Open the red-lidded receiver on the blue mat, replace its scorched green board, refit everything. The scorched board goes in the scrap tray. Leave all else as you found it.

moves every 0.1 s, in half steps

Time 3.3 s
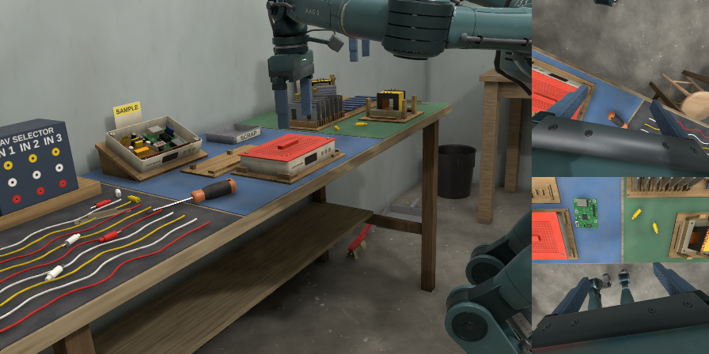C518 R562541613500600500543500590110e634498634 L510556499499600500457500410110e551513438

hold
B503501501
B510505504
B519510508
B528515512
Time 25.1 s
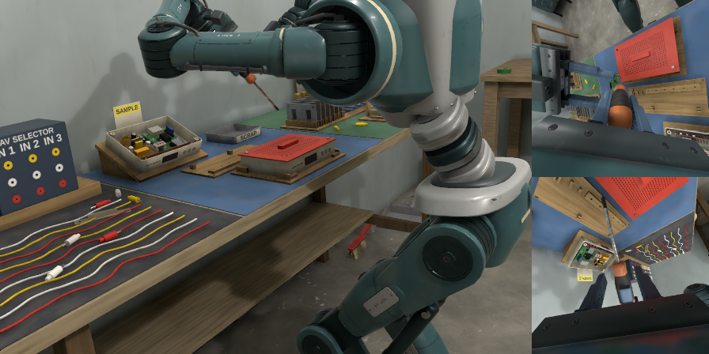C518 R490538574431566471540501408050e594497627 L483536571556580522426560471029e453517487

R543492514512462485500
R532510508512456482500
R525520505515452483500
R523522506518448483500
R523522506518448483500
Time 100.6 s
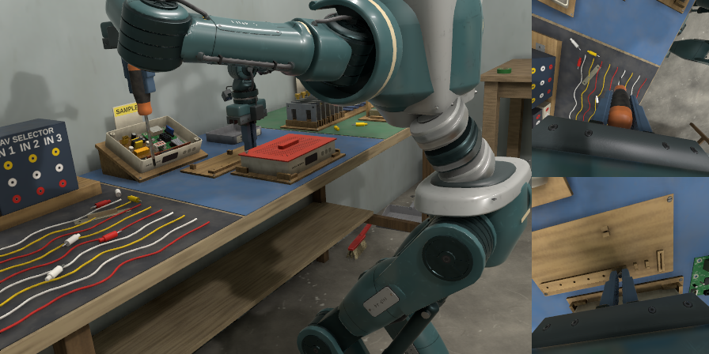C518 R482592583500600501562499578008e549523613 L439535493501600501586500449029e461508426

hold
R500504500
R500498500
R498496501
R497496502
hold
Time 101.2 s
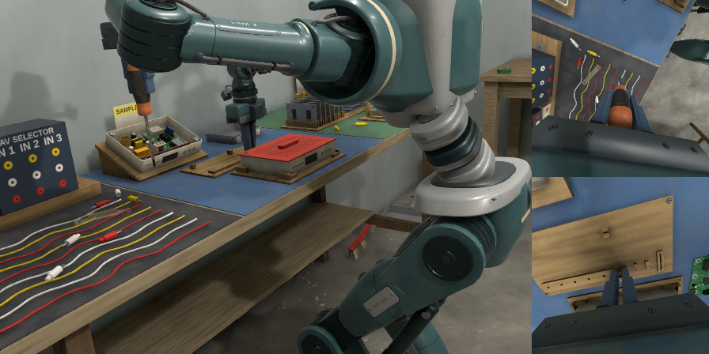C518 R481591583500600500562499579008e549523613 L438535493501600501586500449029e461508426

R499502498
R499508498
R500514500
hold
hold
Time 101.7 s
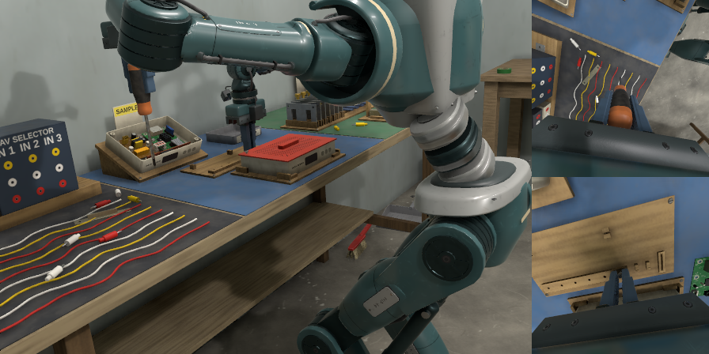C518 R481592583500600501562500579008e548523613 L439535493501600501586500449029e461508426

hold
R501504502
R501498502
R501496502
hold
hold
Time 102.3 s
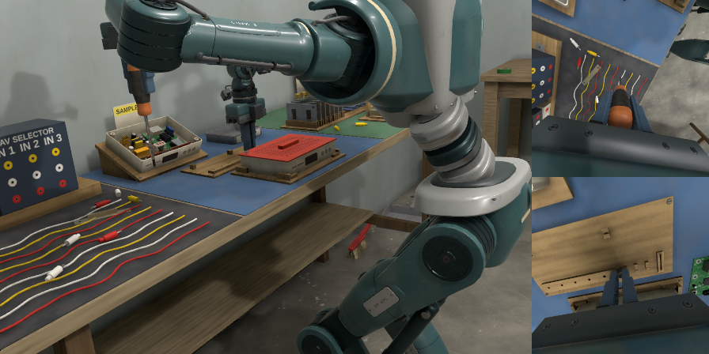C518 R481591583500600500562499579008e549523613 L438535493501600501586500449029e461508426

R501502502
R501508502
R500514500
hold
hold
hold
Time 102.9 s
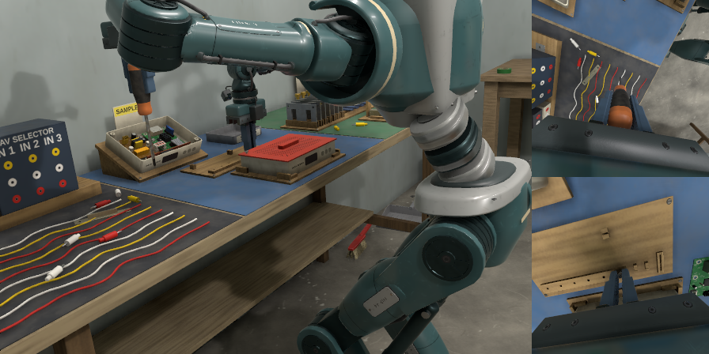C518 R481592583500600501562499578008e549523613 L439535493501600501586500449029e461508426

R500504500
R500496500
R501496497
R501496494
hold
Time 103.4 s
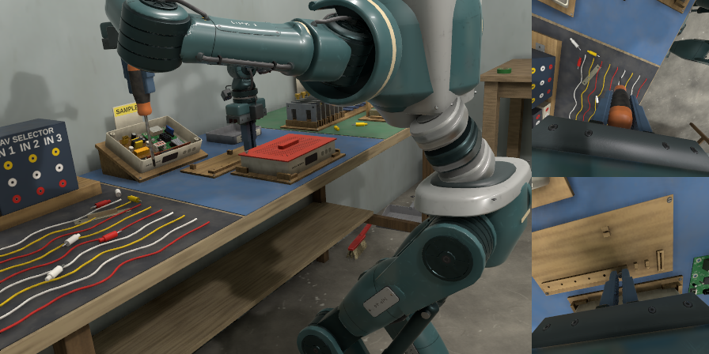C518 R482591582500600500562499579008e549523613 L438535493501600501586500449029e461508426

R499502498
R500510500
R500514500
R500508500
R500502500
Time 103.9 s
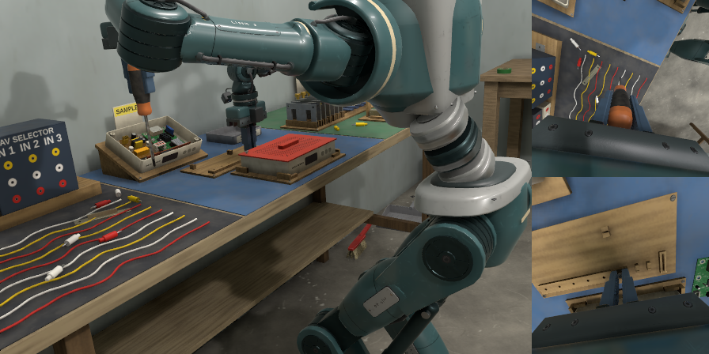C518 R481593583500600501562499579008e548524613 L438535493501600501586500449029e461508426

hold
hold
R500502500
R500504500
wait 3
R500500500500500500511
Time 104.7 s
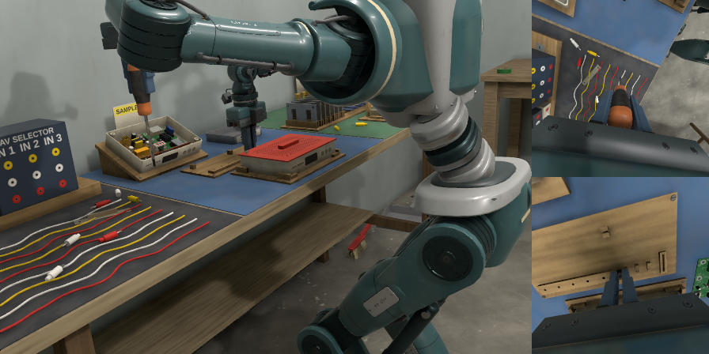C518 R482594583500600501562499579009e548524613 L438535493501600501586500449029e461508426

hold
hold
hold
hold
hold
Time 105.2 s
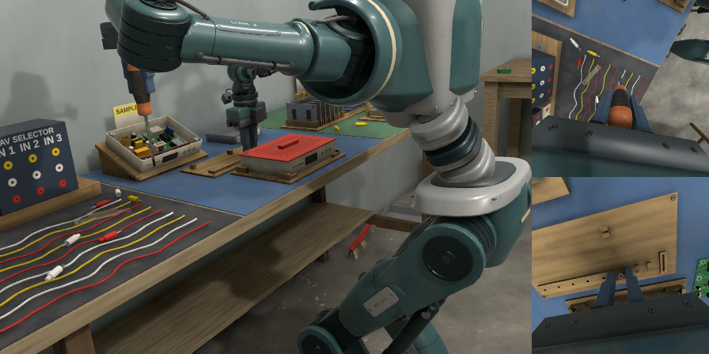C518 R482594583500600501562499579019e548524613 L438535493501600501586500449029e461508426

hold
R500480500
R500456500
R501432497
R499422491e501452497
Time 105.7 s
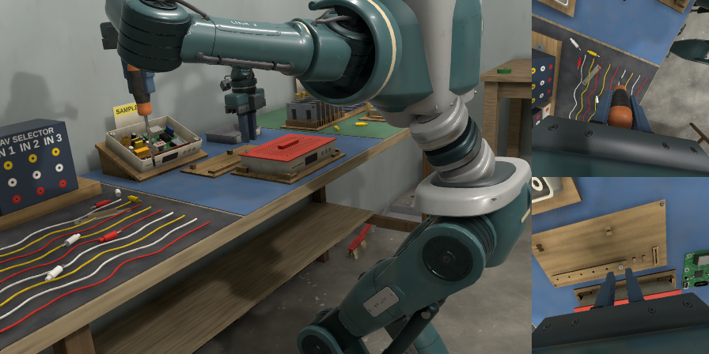C518 R482583582500600500562500578019e549520614 L438535493501600501586500449029e461508426

R498436461
R497462430
R497484413
R498496410
R497502413
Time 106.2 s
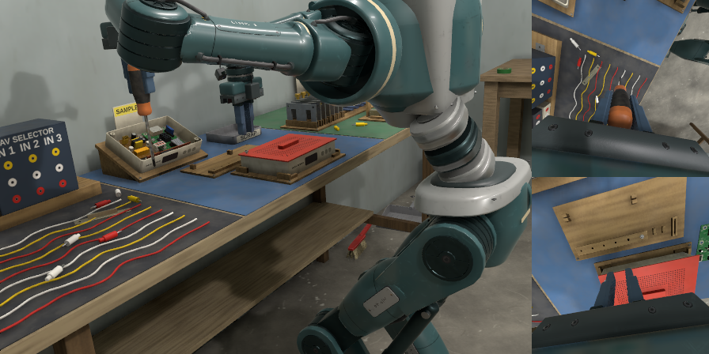C518 R481575562500600501562499579019e542513607 L438535493501600501586500449029e461508426

R495506424
R498516451
R499522477
R500516493498500501500
hold
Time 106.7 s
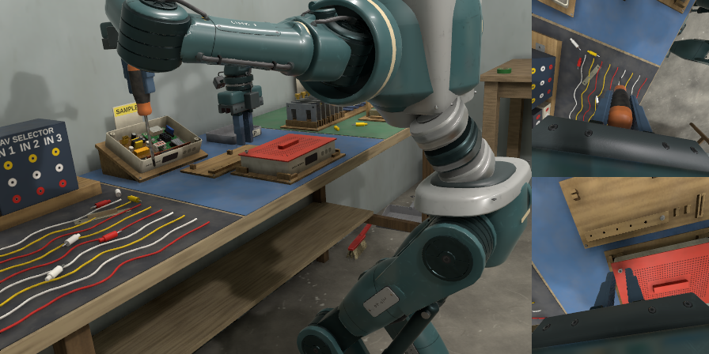C518 R480579552500600500562500578019e537515601 L438535493501600501586500449029e461508426

hold
hold
R502510499
R502522499
R502526499
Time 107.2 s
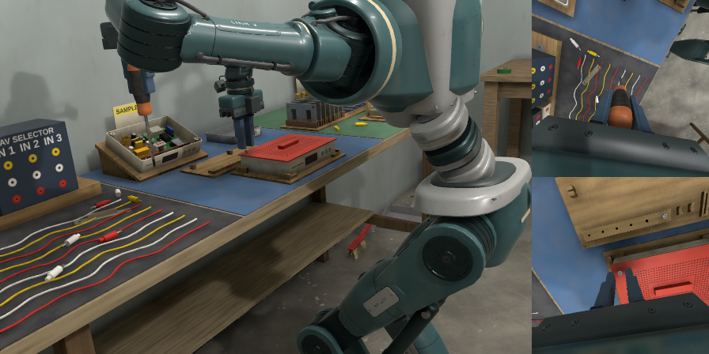C518 R481582552500600500562500579019e537516601 L438535493501600501586500449029e461508426

R500522500
hold
hold
R500500500500500500493
hold
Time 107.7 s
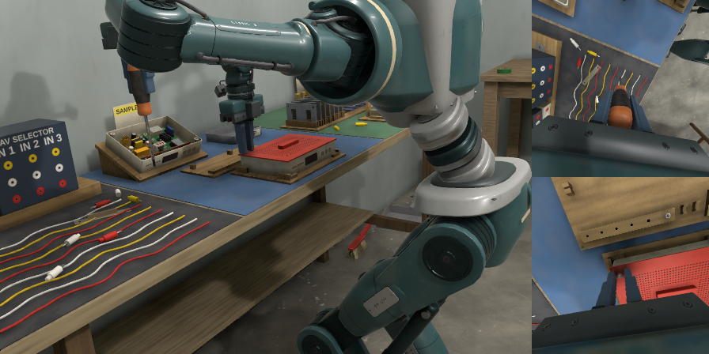C518 R481584552500600500562500579016e537518601 L438535493501600501586500449029e461508426

R500500500500500500494
R500500500500500500496
R500500500500500500497
hold
R500500500500500500497
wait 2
R500500500500458500500
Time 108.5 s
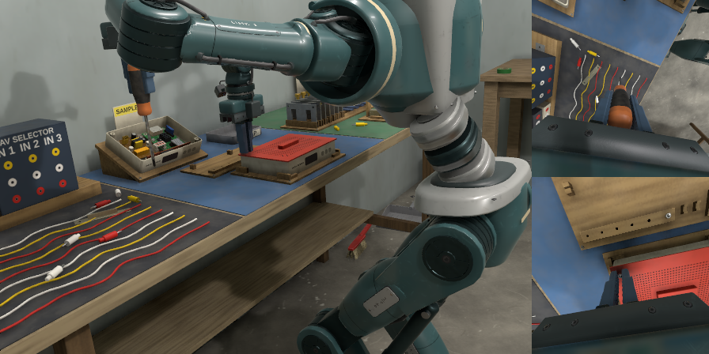C518 R481584552500600500562500579008e537518601 L438535493501600501586500449029e461508426

R500500500500422500500
R500498500500444500500
R500494500500480500500
R500490500
R500488500
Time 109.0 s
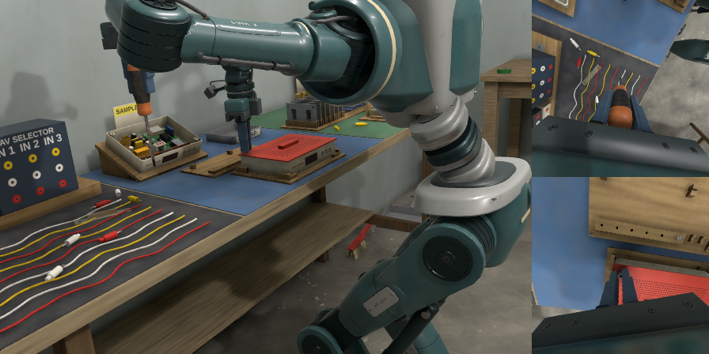C518 R481583552500600500528500596008e537518601 L438535493501600501586500449029e461508426

R500490500
R500490500
hold
hold
hold
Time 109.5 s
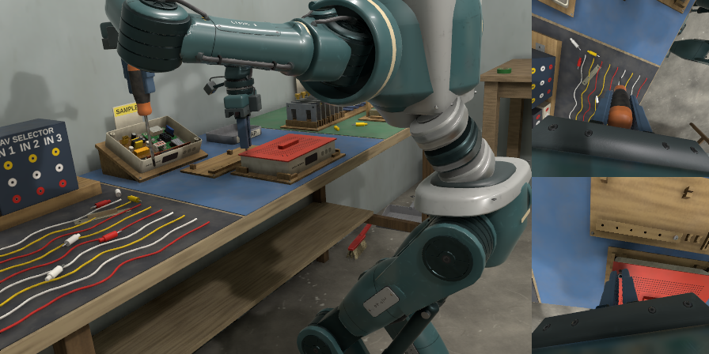C518 R481581552500600500528500596008e537517601 L438535493501600501586500449029e461508426

R492486503500504500500
R482472509500510500500
R463478517500522500500
R446492527500534500500
R439502531500538500500
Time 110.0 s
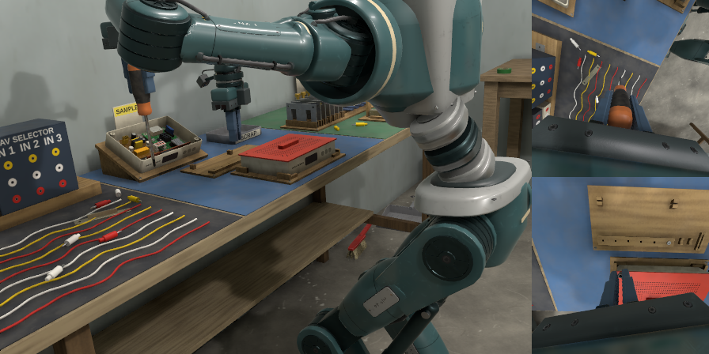C518 R473577556500600500543500590008e535516598 L438535493501600501586500449029e461508426

R442508529500536500500
R456526520501528502500
R471544514501516502500
R487546506500508500500
R496536501
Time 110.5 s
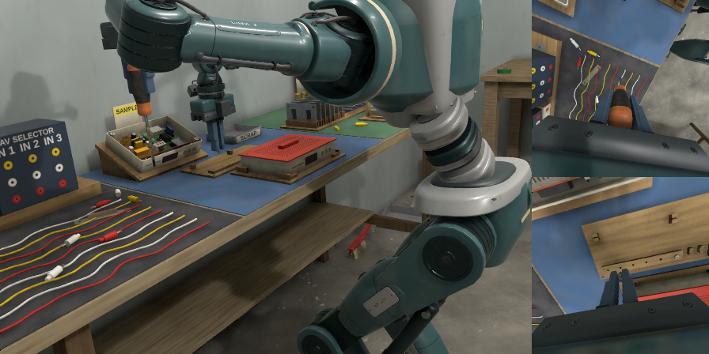C518 R463585561501600500562500578008e531521591 L438535493501600501586500449029e461508426

R500522500
hold
hold
hold
R503508498501500502500
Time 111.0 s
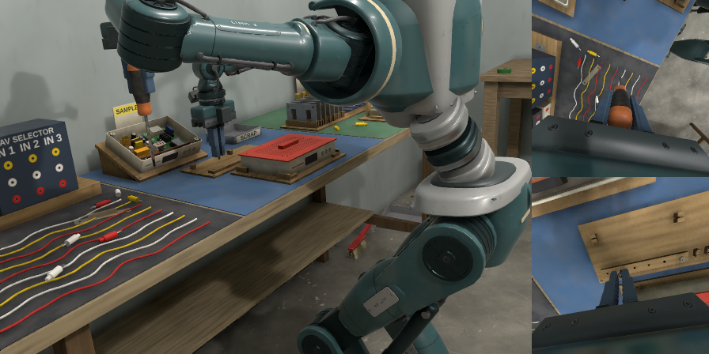C518 R463588561500600500562500578008e531523591 L438535493501600501586500449029e461508426

R507516496
R507518496
R502514499
R500508500
hold
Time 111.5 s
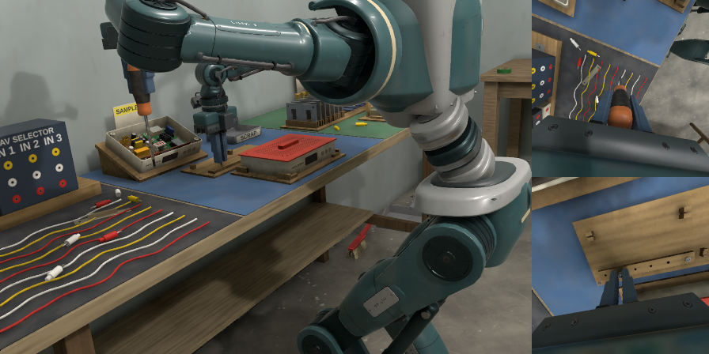C518 R464591560500600500562500578008e531524592 L438535493501600501586500449029e461508426

hold
hold
R500506500
R500512500
R500510500
hold
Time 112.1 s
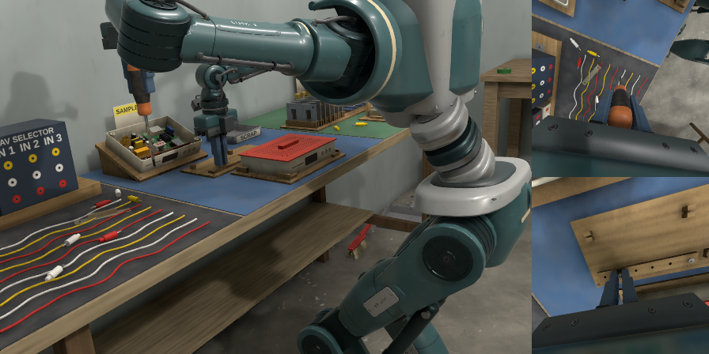C518 R464593560500600500562500578008e531525592 L438535493501600501586500449029e461508426

hold
R500502500
R500504500500500500511
R500504500
hold
hold
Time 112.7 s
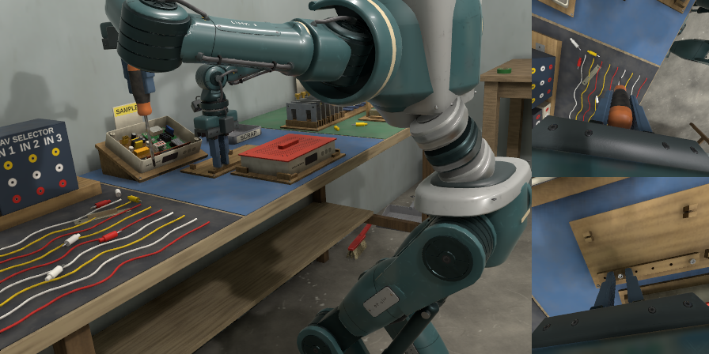C518 R464594560500600500562500578019e531526591 L438535493501600501586500449029e461508426

hold
hold
hold
hold
hold
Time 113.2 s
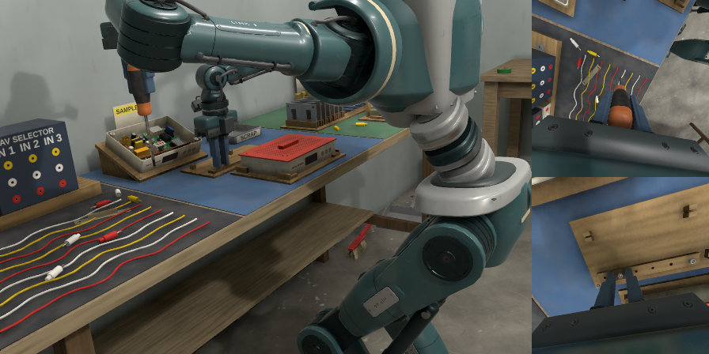C518 R464593560500600500562500578019e531526591 L438535493501600501586500449029e461508426

hold
hold
hold
R500476500
R500450500
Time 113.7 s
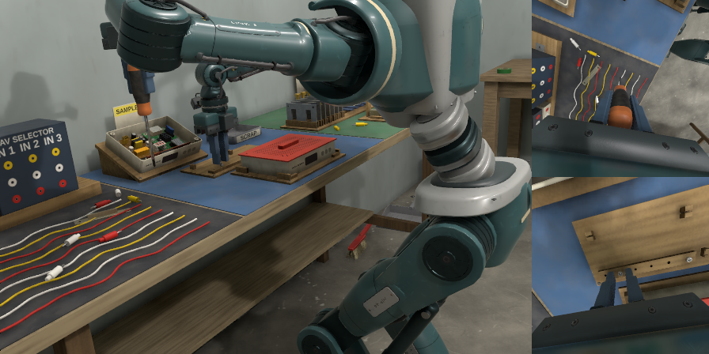C518 R464590560500600500562500578019e531525592 L438535493501600501586500449029e461508426

R503426501
R511414502501500502517
R542434501507500507500
R573464502511500512530e547450560
R592486504513500516500
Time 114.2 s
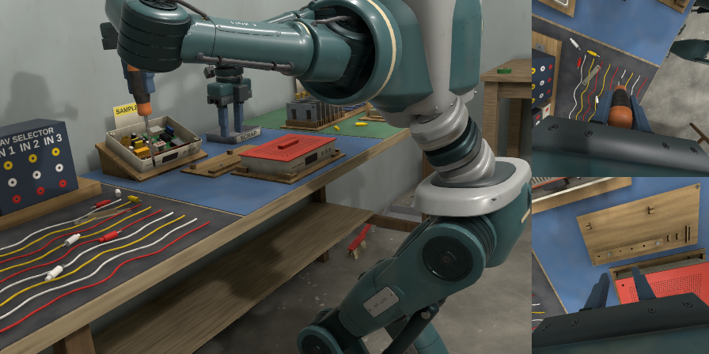C518 R475574560492599506562500578045e537512600 L438535493501600501586500449029e461508426

R596496503513500516529
R596500503513500516500
R596500503513500516525
R593502503513500516500
R583506502512500514510
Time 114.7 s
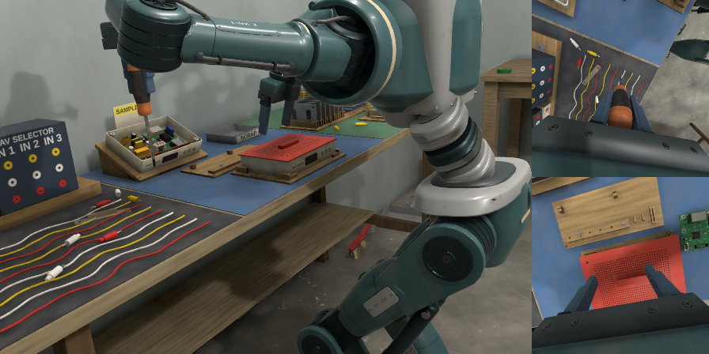C518 R501574561476595518562500579086e551504613 L438535493501600501586500449029e461508426

R554514502508500509500
R527522501
R510516501
R503506501500500500500
hold
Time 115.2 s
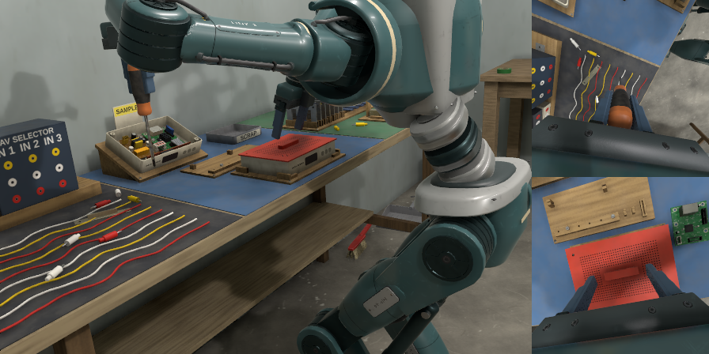C518 R506577562473594521562500579086e554504615 L438535493501600501586500449029e461508426

hold
R499514498502500499500
R499528498
R499532498
R500528500
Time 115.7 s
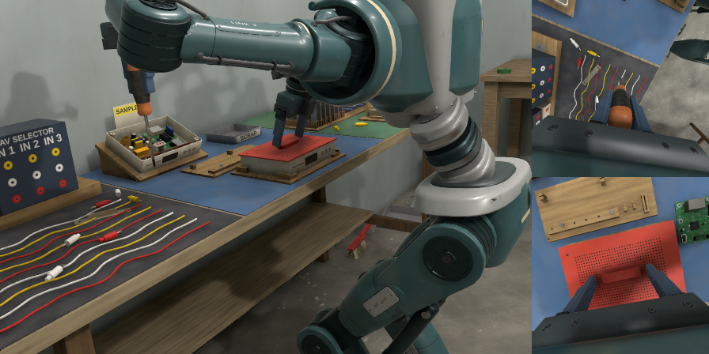C518 R506583561474594522562499578086e552507614 L438535493501600501586500449029e461508426

R500516500
R500504500
hold
R500500500500500500493
R500500500
R500500500500500500493
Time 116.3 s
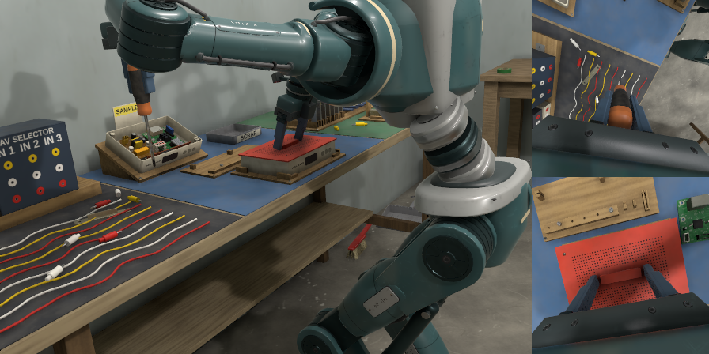C518 R506584561473594522562499578079e551508614 L438535493501600501586500449029e461508426

R500500500500500500493
hold
R500500500500500500493
hold
R500500500500500500493
hold
R500500500500500500493
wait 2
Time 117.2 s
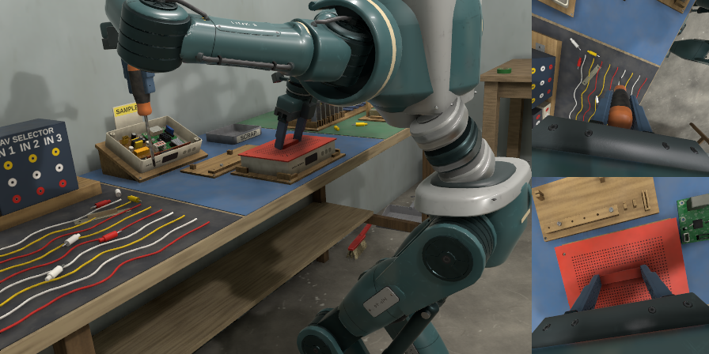C518 R506584561473594522562499578069e551508614 L438535493501600501586500449029e461508426

R500480500
R495462496
R471464474500504500500
R444476448500508500500
R427488433500510500500
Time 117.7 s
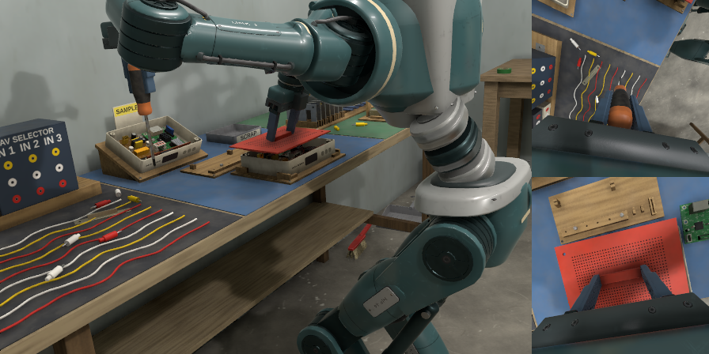C518 R500577556474594522564499577069e546505608 L438535493501600501586500449029e461508427

R423496428500510500500
R427500431498510501500
R432500437498510501500
R446500452498508501500
R463500467
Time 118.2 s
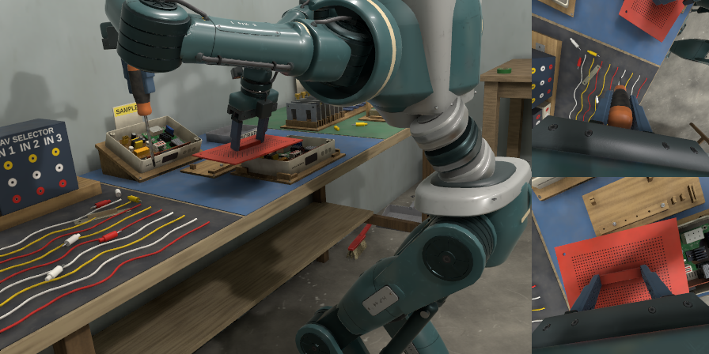C518 R481577538477594524571499570069e531508588 L438535493501600501586500449029e461508427

R482500483500502500500
hold
hold
hold
B500502504
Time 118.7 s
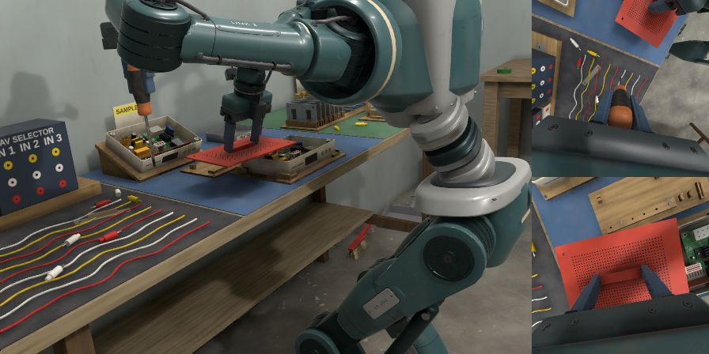C518 R479577536478594524572499569069e529509586 L438535493501600501586500449029e461508426

B501509515
B501517529
B501523539
B501524540
B501520533
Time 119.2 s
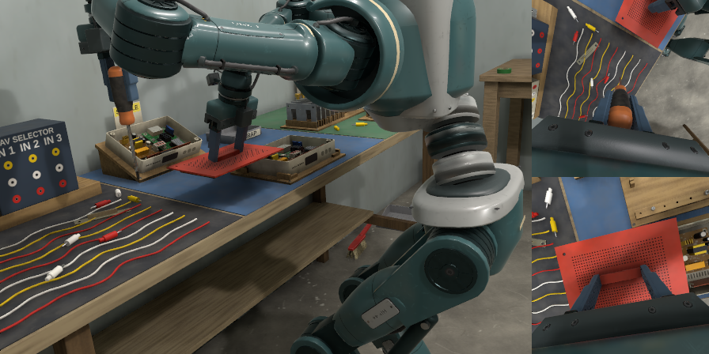C518 R470577518475594522564499577069e514509573 L434535471501600501591500458029e464508408

B501512520
L502498503498502501500
R501500502498500501500
R501500502
hold
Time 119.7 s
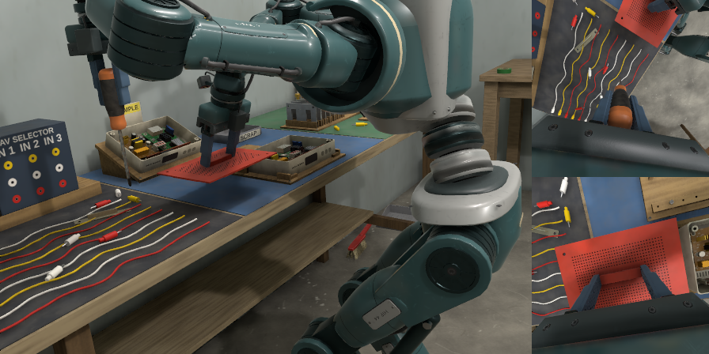C518 R467577513474594520561500579069e510509570 L433535464500600501592500461029e466508402

L499500498
hold
hold
R500520500
R500540500
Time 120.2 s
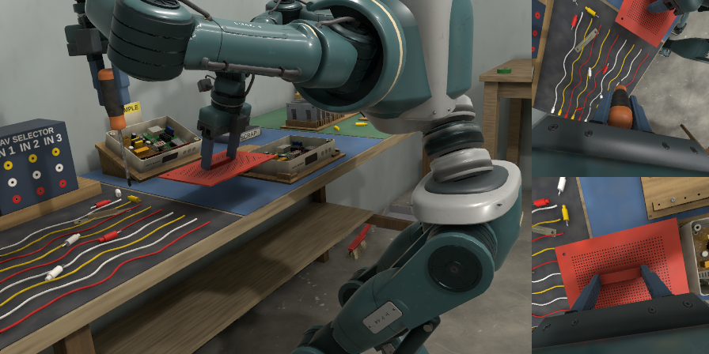C518 R467580513474594520561500579069e510510569 L433535464500600501592500461029e466508402

R501552502
R501554502
R500548500500502500500
R500538500
R500530500
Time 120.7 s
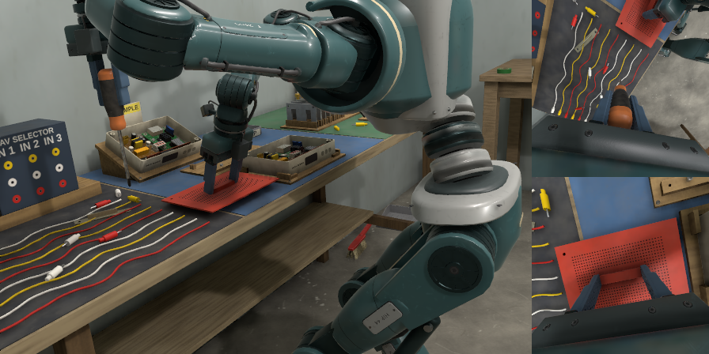C518 R467593513474594521562500578069e509517568 L433535464500600501592500461029e466508402

R503524501
R502512499
hold
hold
R500504500499500498517
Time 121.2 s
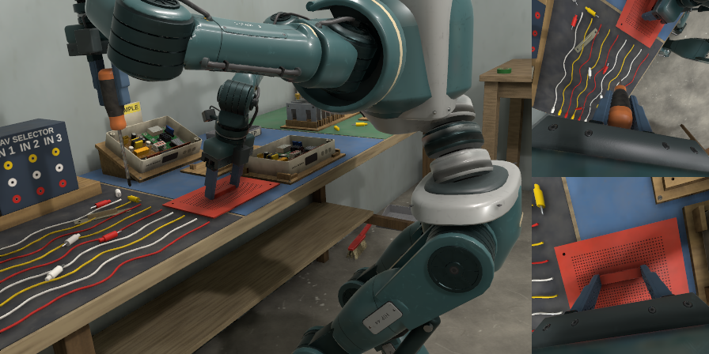C518 R467595513474594521562500578070e508519567 L433535464500600501592500461029e466508402

hold
hold
hold
R500500500502500499500
hold
